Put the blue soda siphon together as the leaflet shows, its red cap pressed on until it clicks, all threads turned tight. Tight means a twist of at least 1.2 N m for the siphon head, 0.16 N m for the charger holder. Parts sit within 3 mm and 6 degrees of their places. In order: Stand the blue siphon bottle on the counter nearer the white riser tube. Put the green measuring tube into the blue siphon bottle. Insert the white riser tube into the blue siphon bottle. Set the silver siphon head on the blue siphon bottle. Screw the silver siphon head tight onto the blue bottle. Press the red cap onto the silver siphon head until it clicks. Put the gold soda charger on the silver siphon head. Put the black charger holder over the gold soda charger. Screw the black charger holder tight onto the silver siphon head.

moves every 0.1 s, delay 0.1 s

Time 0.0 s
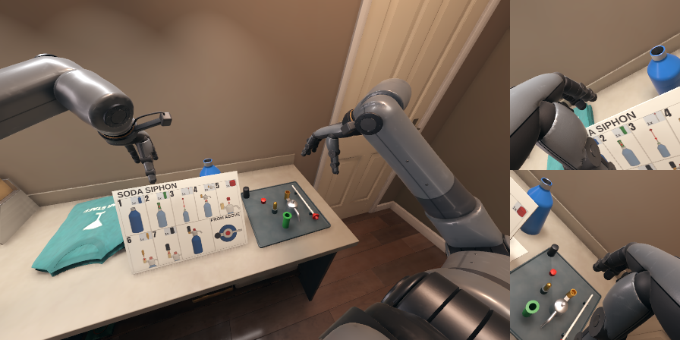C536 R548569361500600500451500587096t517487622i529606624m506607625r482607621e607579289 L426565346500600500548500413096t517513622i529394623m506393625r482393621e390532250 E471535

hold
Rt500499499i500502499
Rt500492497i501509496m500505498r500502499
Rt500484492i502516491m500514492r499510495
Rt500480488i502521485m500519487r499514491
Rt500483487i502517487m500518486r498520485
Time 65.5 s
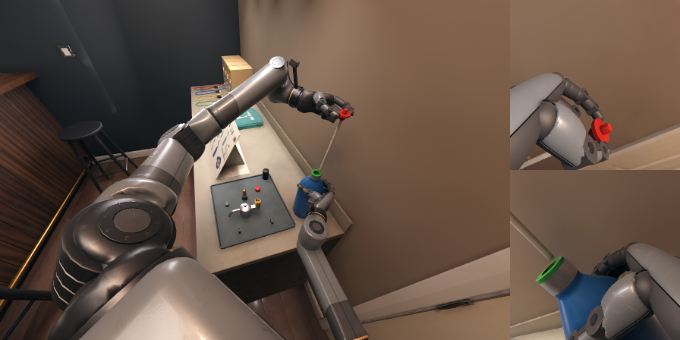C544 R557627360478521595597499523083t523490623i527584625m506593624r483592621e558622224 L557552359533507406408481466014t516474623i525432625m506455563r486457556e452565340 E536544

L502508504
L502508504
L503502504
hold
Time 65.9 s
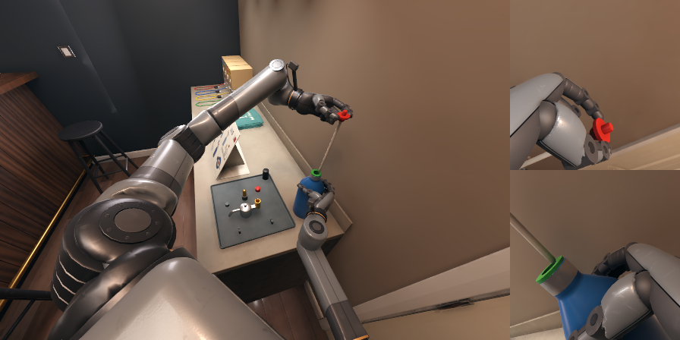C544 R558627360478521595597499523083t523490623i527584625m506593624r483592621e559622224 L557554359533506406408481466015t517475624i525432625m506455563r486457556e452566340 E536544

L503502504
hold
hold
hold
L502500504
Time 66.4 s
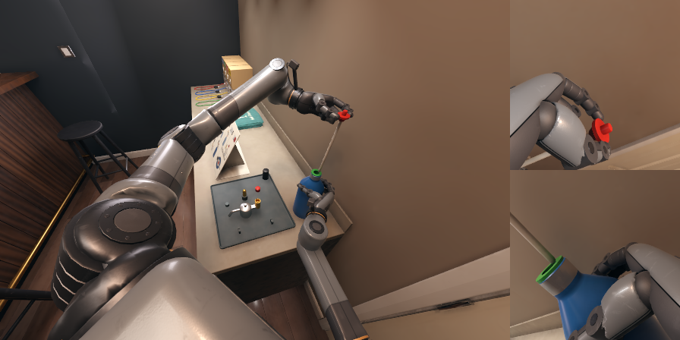C544 R557627360478521595597499523083t523490623i527584625m506593624r483592621e559622224 L558553359533507406408481466014t517474623i525432625m506455563r486457556e453566340 E536544

L502498504
hold
hold
hold
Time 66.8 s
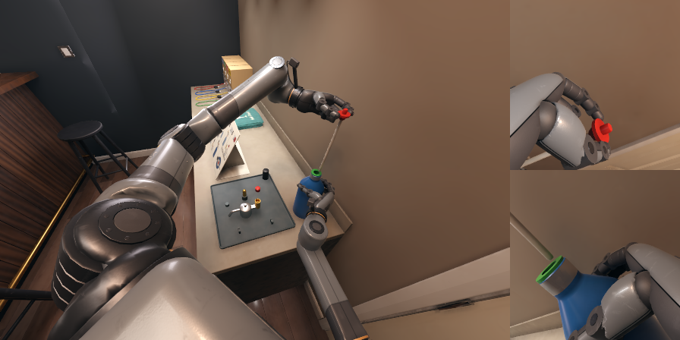C544 R557627360478521595597499523083t523490623i527584625m506593624r483592621e558622224 L557552359533507406408481466014t516474623i525432625m506455563r486457556e452565340 E536544

L502502503
L499501502
L497501502t504488497
L497502502
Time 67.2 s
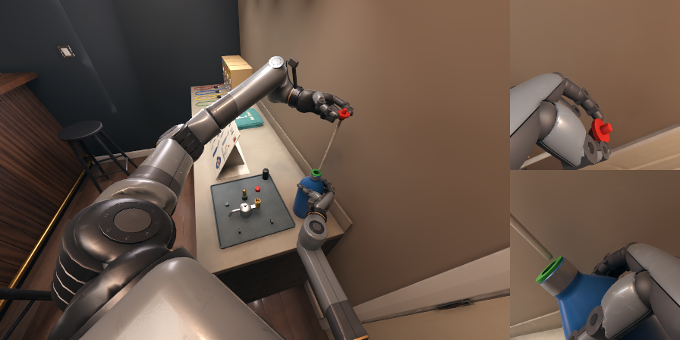C544 R557627360478521595597499523083t523490623i527584625m506593624r483592621e558622224 L556552359533507406408481466014t516474623i525432625m506455563r486457556e452565340 E536544

L498502502
L500504502
L502507504
L502508504
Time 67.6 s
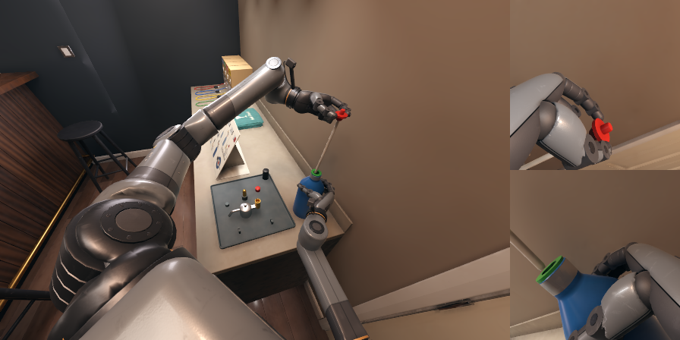C544 R557627360478521595597499523083t523490623i527584625m506593624r483592621e559622224 L555552358533507406408481466015t518474623i525432625m506455563r486457556e450566339 E536544

L502508504
L502508504
L503502504
Lt500488497
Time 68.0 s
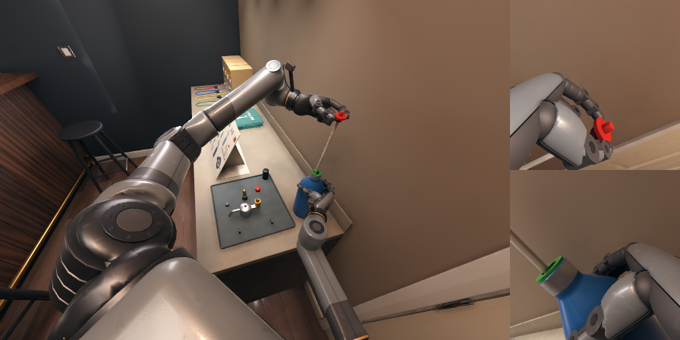C544 R557627360478521595597499523083t523490623i527584625m506593624r483592621e559622224 L555554358533507406408481466015t519475624i525432625m506455563r486457556e450567339 E536544

hold
L502502504
hold
hold
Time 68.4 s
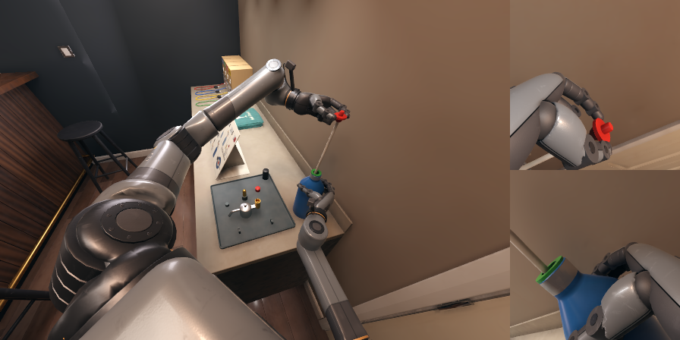C544 R557627360478521595597499523083t523490623i527584625m506593624r483592621e559622224 L555553358533507406408481466015t518475623i525432625m506455563r486457556e450566339 E536544

L503498504
L503494504
L502493504
L502495504
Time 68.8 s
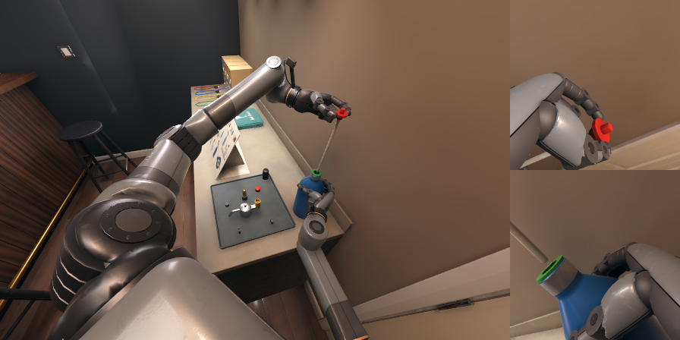C544 R557627360478521595597499523083t523490623i527584625m506593624r483592621e558622224 L555551358533507406408481466014t517474623i525432625m506455563r486457556e450566340 E536544

hold
hold
L502502503
hold
hold
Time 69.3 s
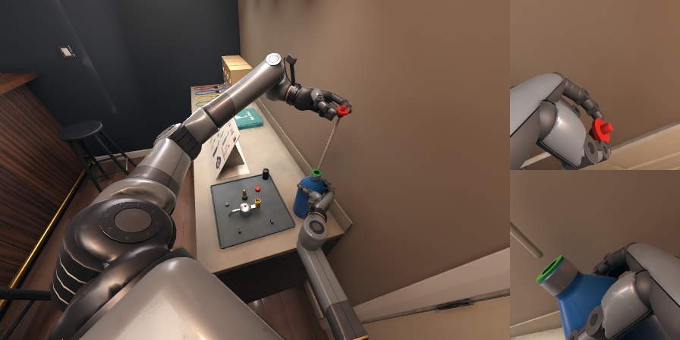C544 R557627360478521595597499523083t523490623i527584625m506593624r483592621e558622224 L555550358533507406408481466014t517474623i525432625m506455563r486457556e450565340 E536544

L503505504
L503507504
L503508505
L503508505
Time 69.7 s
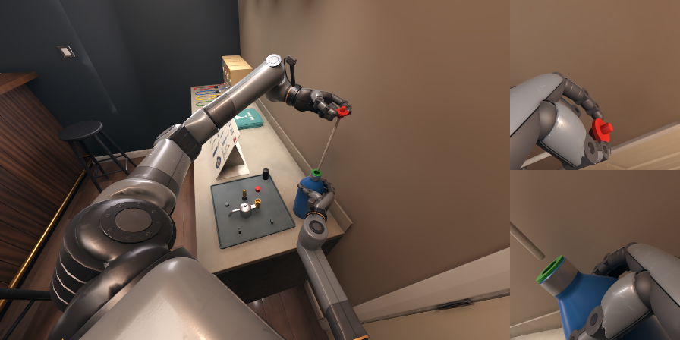C544 R557627360478521595597499523083t523490623i527584625m506593624r483592621e558622224 L555551358533507406408481466014t517474623i525432625m506455563r486457556e450565340 E536544

L503508504
L503508503
L502508504
L502508504
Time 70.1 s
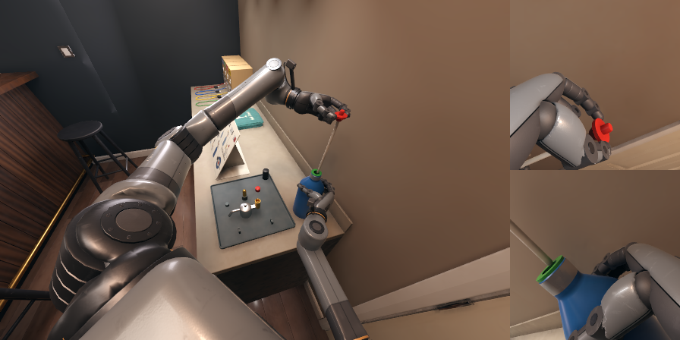C544 R557627360478521595597499523083t523490623i527584625m506593624r483592621e558622224 L555553358533507406408481466014t517474623i525432625m506455563r486457556e450566339 E536544

L502507504
L502506504
hold
hold
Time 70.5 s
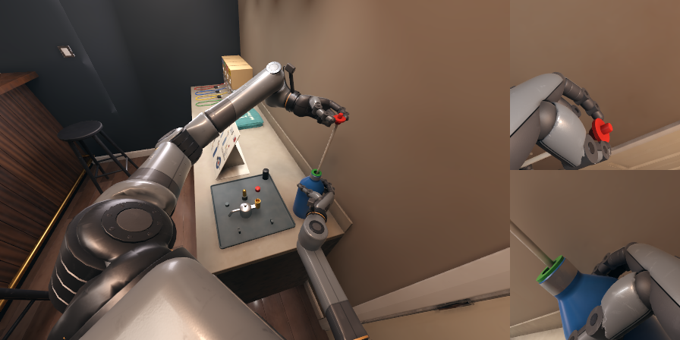C544 R557627360478521595597499523083t523490623i527584625m506593624r483592621e558622224 L555556359533507406408481466014t517474623i525432625m506455563r486457556e450567339 E536544

L503504503
L503514504499500500500
L502525506
L501536508498500500500
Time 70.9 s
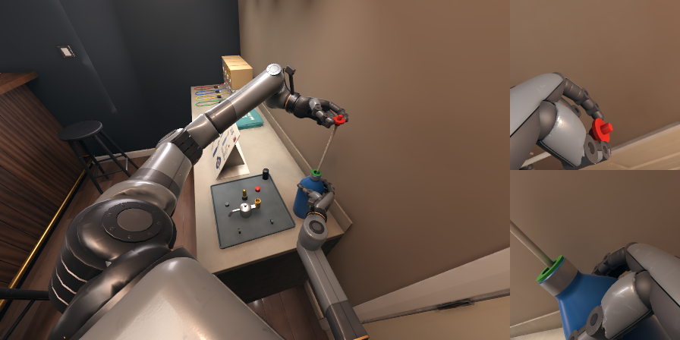C544 R557627360478521595597499523083t523490623i527584625m506593624r483592621e558622224 L555559359533506406408481467014t517474623i525432625m506455563r486457556e451570339 E536544

L502543508e503514496
L502548507498500500500e504515495
L502547505498500499500e506517495
L502547505498500500500e507517494
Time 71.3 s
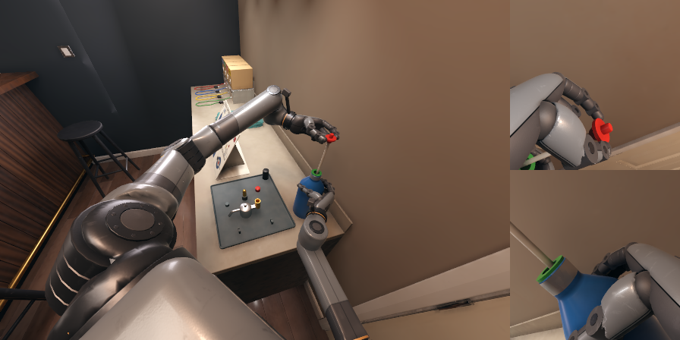C544 R557628360478521595597499523083t523490623i527584625m506593624r483592621e559622224 L555575360533504406408480467014t517474623i525432625m506455563r486457556e452575337 E536544

L502546505e508515494
L502545504e510513495
L502541503
L502533502
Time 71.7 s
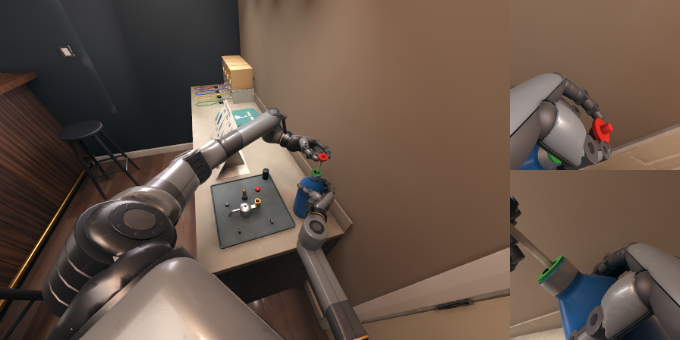C544 R557627360478521595597499523083t523490623i527584625m506593624r483592621e558622224 L555596361533503406408480467014t517474623i525432625m506455563r486457556e457583334 E536544

L502525503
L502519503
L502516503t501491498i499509498
L502511503t501497499i500503499
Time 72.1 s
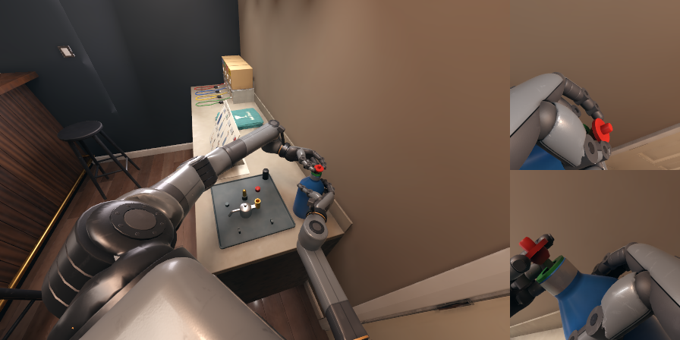C544 R557627360478521595597499523083t523490623i527584625m506593624r483592621e558622224 L555605361533503406408480467014t517474623i525432625m506455563r486457556e459585333 E536544

Lt500501500i500499500
L502504503t500501500i500499500
L502504503t500502500i500498500
Lt500502500i500498500
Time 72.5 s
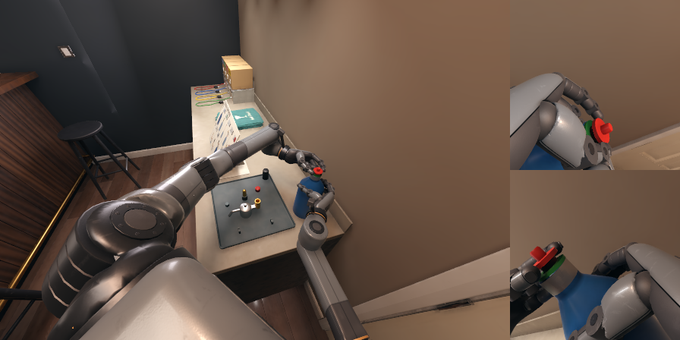C544 R557627360478521595597499523083t523490623i527584625m506593624r483592621e558622224 L555608361533503406408480467017t517476623i526430625m506455563r486457556e460586333 E536544

Lt500506500i500494500m500500502r500501502
Lt501508500i501494500m500501506r500501505
Lt500506500m500500507r500501505
Lm500500506r500501505
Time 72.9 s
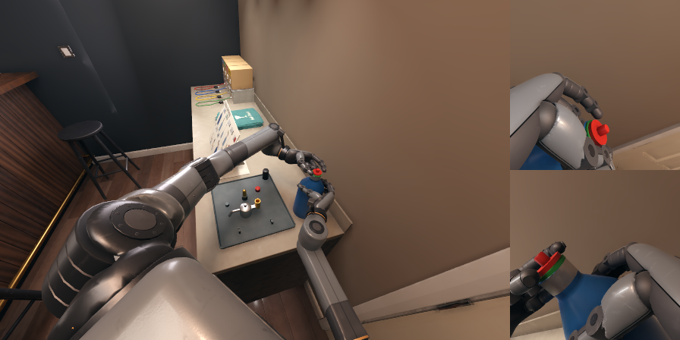C544 R557627360478521595597499523083t523490623i527584625m506593624r483592621e558622224 L555608361533503406408480467024t517481623i526425625m506455565r487458558e460586333 E536544

Lm500500506r500501505
Lm500501505r500501505
L501502503r500501504
hold
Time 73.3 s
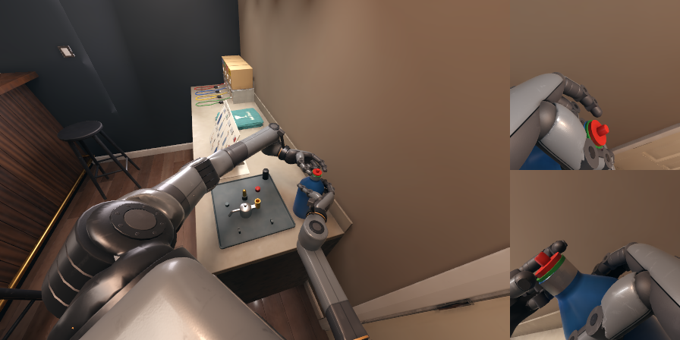C544 R557627360478521595597499523083t523490623i527584625m506593624r483592621e558622224 L555608361533503406408480467028t517484623i526423625m506456573r487459564e460586333 E536544

hold
hold
L499501510t500502500i500498500
L497500518
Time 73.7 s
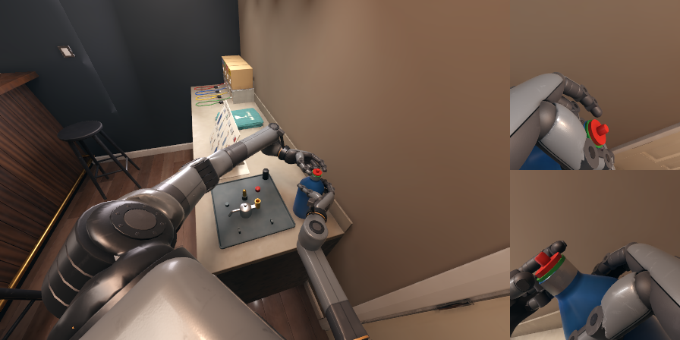C544 R557627360478521595597499523083t523490623i527584625m506593624r483592621e558622224 L555608361533503406408480467028t517484623i526423625m506457575r487460567e460586333 E536544

L495499524
L495499525i500499500
L496499522
L497500516501500500500t500503500i500498500
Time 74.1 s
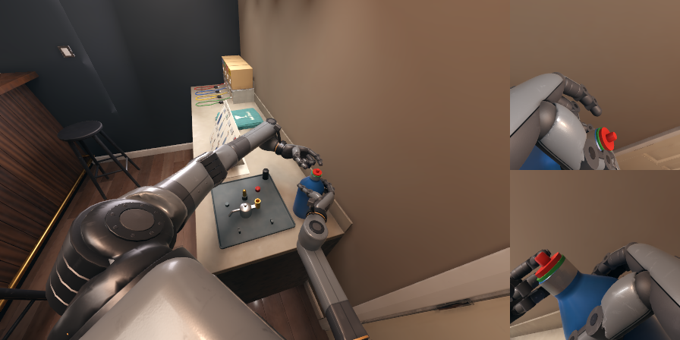C544 R557627360478521595597499523083t523490623i527584625m506593624r483592621e559622224 L552607369533503406408480467031t517486623i526421625m506457575r487460567e468581335 E536544

L496501513506500501500t500508500i501492500
L495501513513501502500t500513500i501487500
L489501515523504503500t500517500i501483500
L482502516531507503500t501518499i502483499
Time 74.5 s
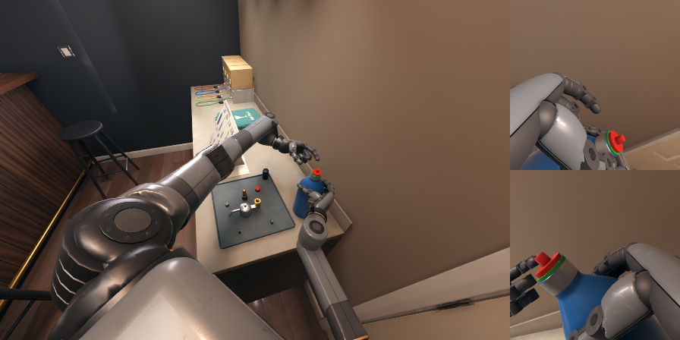C544 R557627360478521595597499523083t523490623i527584625m506593624r483592621e558622224 L549606375532513406408483466041t517493624i527414625m506457575r487460567e471577336 E536544

L473505515537512501500t500513499i501488499e473487507
L465508510539518499500e467490505
L460510503537524497500
L456513495533530495500
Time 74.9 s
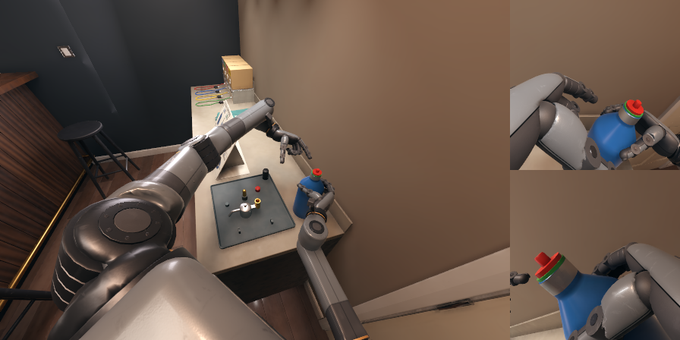C544 R557627360478521595597499523083t523490623i527584625m506593624r483592621e558622224 L537609380516561422403497477068t517511623i529397624m506457575r487460567e460572339 E536544

L456517488529534493500
L456520483525537492500
L457524479522540490500
L458528476519541489500e466503489
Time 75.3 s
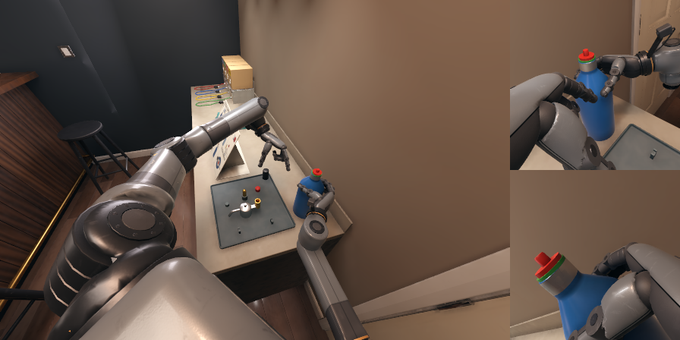C544 R557627360478521595597499523083t523490623i527584625m506593624r483592621e558622224 L516616375494590457404507528068t517511622i529397624m506457575r487460567e444573336 E536544

L461533474516540489500e467503487
L464538472514540489500e468506484
L470538473510534491500e473505485
L477535477507526493500
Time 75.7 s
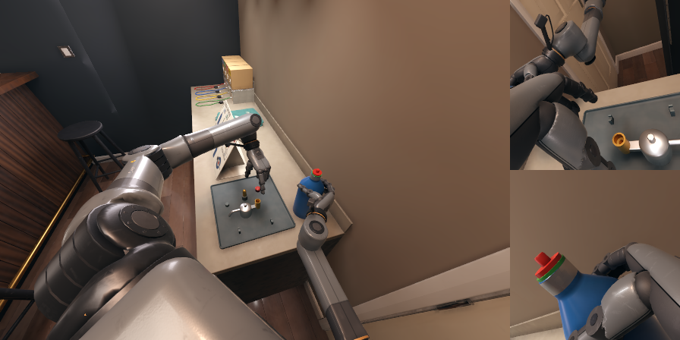C544 R557627360478521595597499523083t523490623i527584625m506593624r483592621e559622224 L498631364493599489440505580068t517511622i529397624m506457575r487460567e429575330 E536544

L485528484505518494500
L491519490503511496500
L496510496501505499500
hold
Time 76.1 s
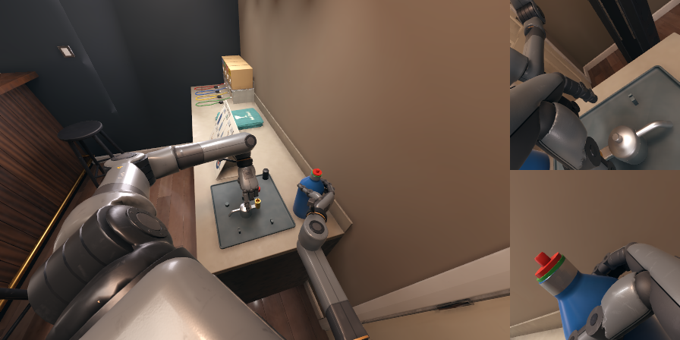C544 R557627360478521595597499523083t523490623i527584625m506593624r483592621e559622224 L490642356500600500467500594068t517511622i529397624m506457575r487460567e421576325 E536544

hold
hold
Li500499500m500500504
Lt500501500m500495522
Lt500502500i500498500m500472543
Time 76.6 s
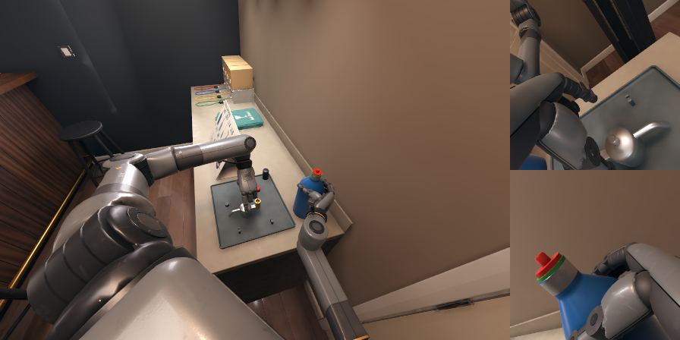C544 R557627360478521595597499523083t523490623i527584625m506593624r483592621e559622224 L489643355500600500468500595069t517511622i529395624m506457581r487460567e421576325 E536544

Li500498499m500447544
Lm500443528
Lm500464508
Lm500481500
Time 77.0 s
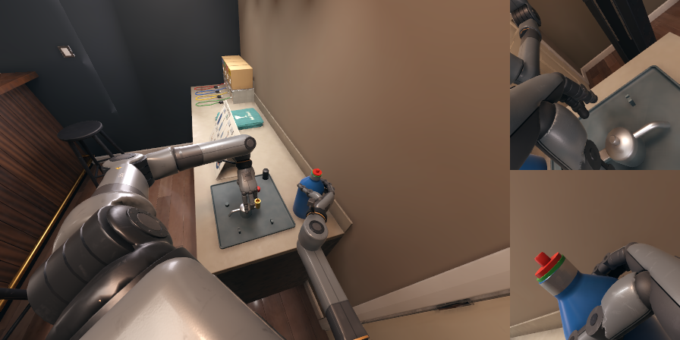C544 R557627360478521595597499523083t523490623i527584625m506593624r483592621e559622224 L489643355500600500468500595096t517512622i529397625m506400625r487460567e421576325 E536544

hold
hold
hold
hold
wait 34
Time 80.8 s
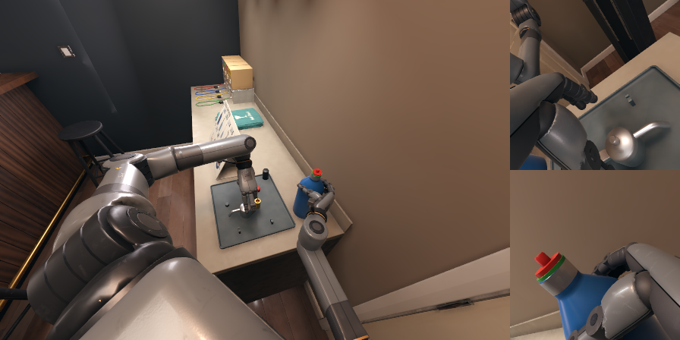C544 R557627360478521595597499523083t523490623i527584625m506593624r483592621e559622224 L489643355500600500468500595096t517513622i529397624m506393625r487460567e421576325 E536544

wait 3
L502510502t500488502i500504500m500505500
L501519502500501500500i499509500m500511500
L501525502i499510500m500512500
L501527503t500494500m500510500
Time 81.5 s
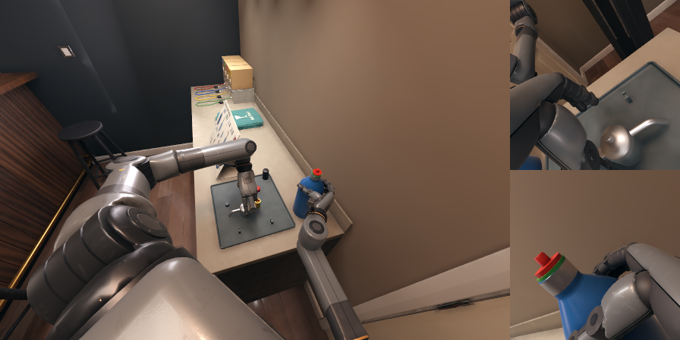C544 R557627360478521595597499523083t523490623i527584625m506593624r483592621e559622224 L489648355500600500468500595084t517503623i528404626m506400625r487460567e421578325 E536544

L502527503t500494500i500496499m500501500
L502525502t500498500i500501500m500502500
L502521502t500494500i499506500m500506500
L501516502t500494500i499511500m500511500
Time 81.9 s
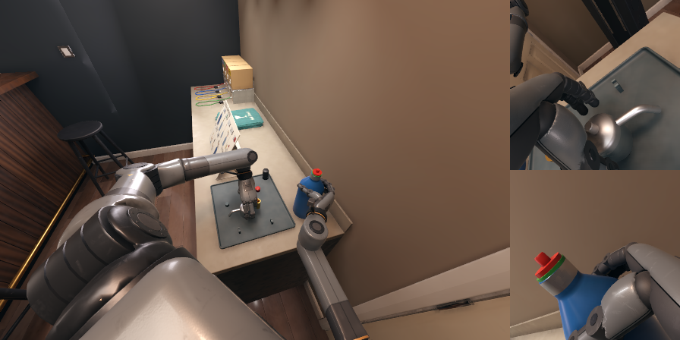C544 R557627360478521595597499523083t523490623i527584625m506593624r483592621e558622224 L489659355500600500468500595075t517498624i528406625m506405625r487460567e424583324 E536544

Lt500495500i500504500m500505500
L502503503t500496500i500504500m500505500
Lt500497500i500501500m500501500
Lt500493500i500504500m500504500r500500498
Lt500500501i500499500m500501500r500500501
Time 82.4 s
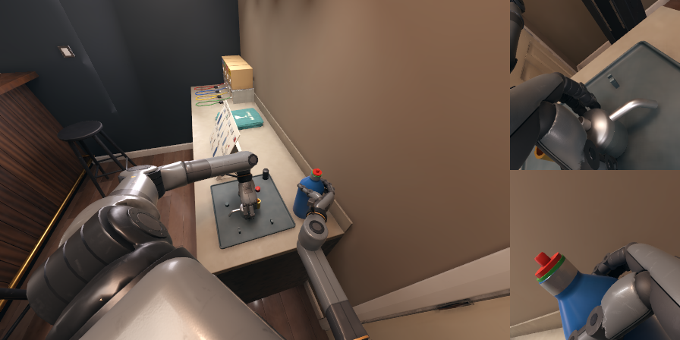C544 R557627360478521595597499523083t523490623i527584625m506593624r483592621e559622224 L489661355500600500469500595060t517491624i527415625m506414625r487460567e425585324 E536544

Lt500495500i500503500m500503500r500500499
L501501502t500502500i500501500m500501500r500500501
hold
Lm500499500
hold
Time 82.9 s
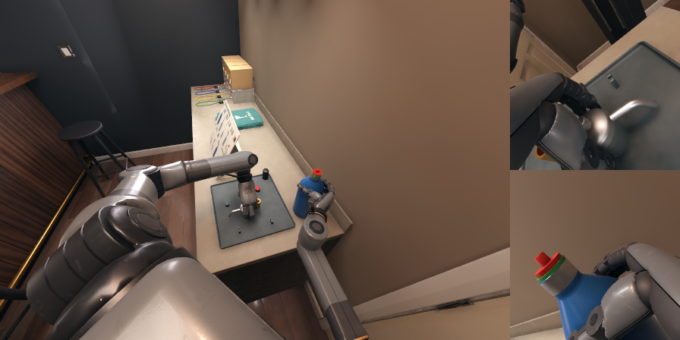C544 R557627360478521595597499523083t523490623i527584625m506593624r483592621e559622224 L489661355500600500469500595056t517489624i527417625m506417625r487460566e425585324 E536544

hold
Lt500495500i500505500m500505500
hold
Lm500505500
Lt500501500i500505500m500505500
Li500500499m500505500
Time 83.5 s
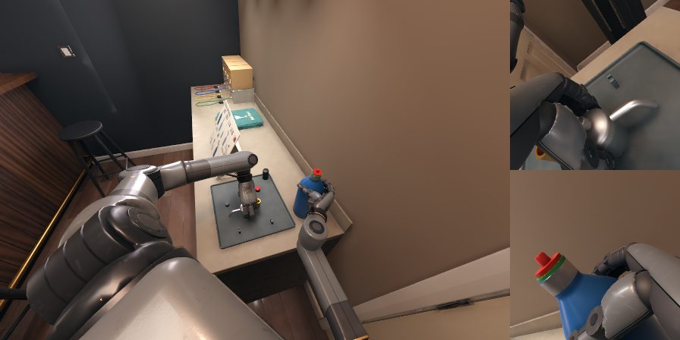C544 R557627360478521595597499523083t523490623i527584625m506593624r483592621e559622224 L489661355500600500469500595050t517487624i527420625m506421625r487460567e425585324 E536544

Lm500502500
Lt501484498i500507499m500505498r500500499
Lt502467493i499515498m500512496r500500497
Lt504457487i498521496m500518494
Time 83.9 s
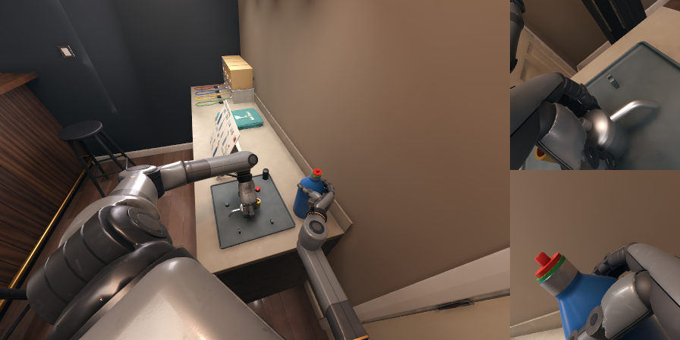C544 R557627360478521595597499523083t523490623i527584625m506593624r483592621e559622224 L489661355500600500469500595047t517487624i526422624m506424624r487460566e425585324 E536544

Lm500518494r500500497
Lt505459487i498523495m500521493r500500497
Li498524495r500500497
Lr500500497
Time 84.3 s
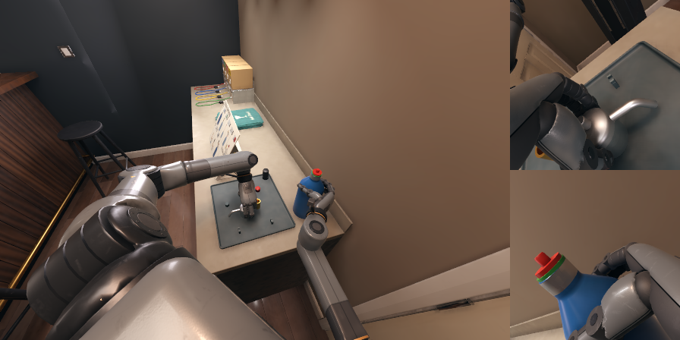C544 R557627360478521595597499523083t523490623i527584625m506593624r483592621e559622224 L489661355500600500468500595044t516484623i526422624m506425624r487460562e425585324 E536544

Li498523495r500500497
L502494502t505465490i498519496m500516495
L501482502t505470493i499517497m500514496r500499497
L501470503500499500500t505468492i499518497m500515496
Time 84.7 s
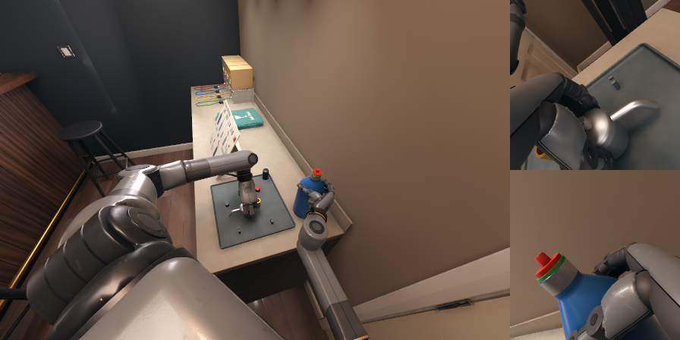C544 R557627360478521595597499523083t523490623i527584625m506593624r483592621e558622224 L489659355500600500468500595045t516485624i526423625m506425624r487460559e425584324 E536544

L502462503t504469493i499517497m500514496
L507457503499494500500t504465491i498519496m500516495r500499499e490477504
L514455503499486501500t504462488i498522495m500518494r500498499e489477502
L522455504500475501500t505458486i498523494m500520493
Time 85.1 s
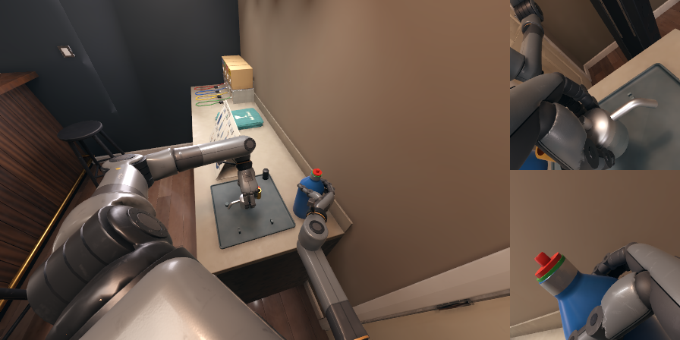C544 R557627360478521595597499523083t523490623i527584625m506593624r483592621e559622224 L491641355500600500462500592045t517485624i526422625m506425625r487458557e420576325 E536544

L530455505500464500500
L535457505499458500500
L537458505499456500500
L537458506500456500500
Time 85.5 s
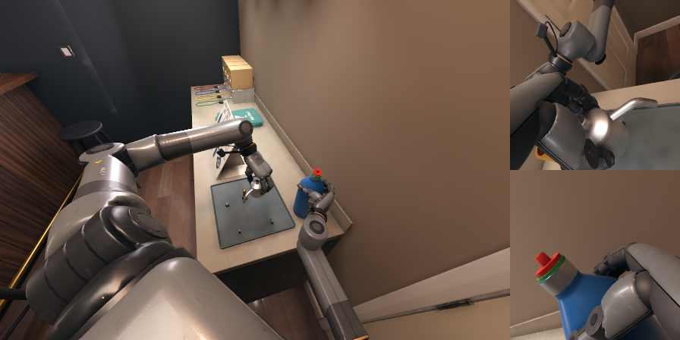C544 R558628360478521595597499523083t523490623i527584625m506593624r483592621e559622224 L503621356499600500419499559044t517485624i526423625m506425624r486457556e415568324 E536544

L538458506500455500500
L538460505500456499500
L538462505500457499500
L540467506500457500500
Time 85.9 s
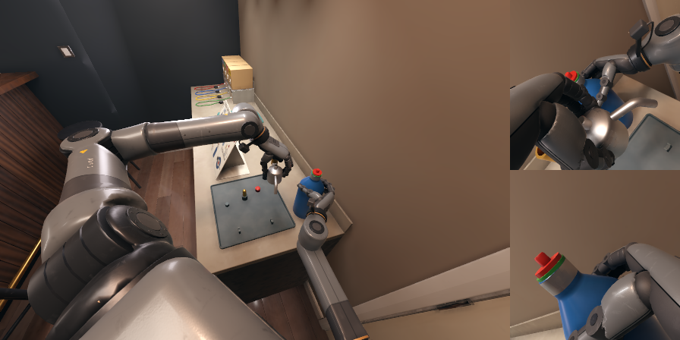C544 R557628360478521595597499523083t523490623i527584625m506593624r483592621e559622224 L519603357499600500400499496044t517485624i526423625m506425624r486457556e413558324 E536544

L545474507500456500500
L550482507501456500500
L555490507501455500500
L555498506501456500500
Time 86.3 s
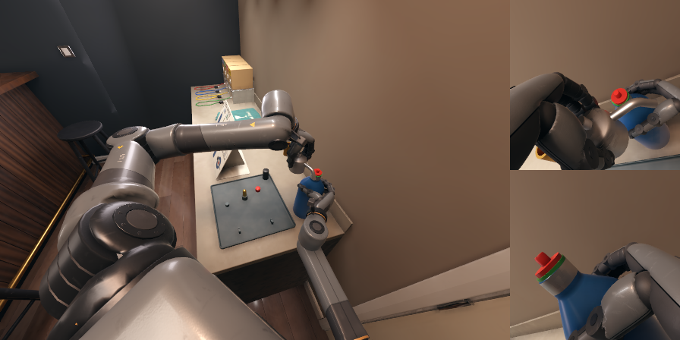C544 R558628360478521595597499523083t523490623i527584625m506593624r483592621e559622224 L541591358499600499430499428044t517485624i526423625m506425624r486457556e436565336 E536544

L551505506501460500500
L538512505502468500500
L519518503501480501500
L506517503501490501500
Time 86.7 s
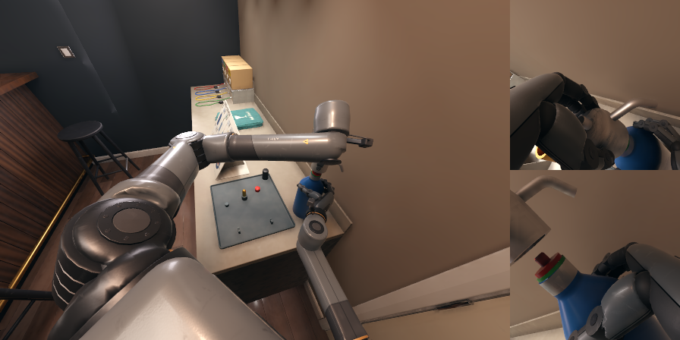C544 R557628360478521595597499523083t523490623i527584625m506593624r483592621e558622224 L555594359500600499469499405044t517485624i526423625m506425624r486457556e457569339 E536544

L501509503
L501504503
L502502503500500500500
hold
